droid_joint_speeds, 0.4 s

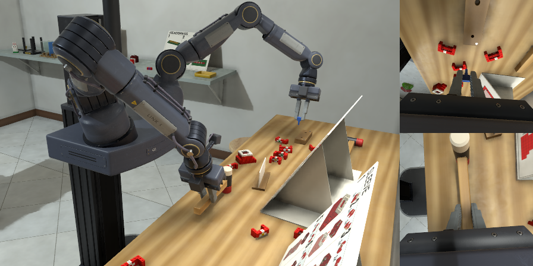R joints 36 49 32 113 -40 30 -68, 412 -155 45, 0 42 -91, 100 1 1, 19. L joints 32 46 -8 65 10 72 50, 499 445 117, 1 -41 -91, 100 1 0, 15. Torso joints 539. Base. Camera 812 -949 575, -44 82 -36, 88 48 1

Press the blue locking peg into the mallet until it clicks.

[0.00, 0.00, 0.00, 0.00, 0.00, 0.00, 0.00, 0.99, -0.42, -0.34, 0.02, 0.94, 0.02, -0.62, 0.30, 1.00, 0.000, 0.000, 0.000, 0.000]
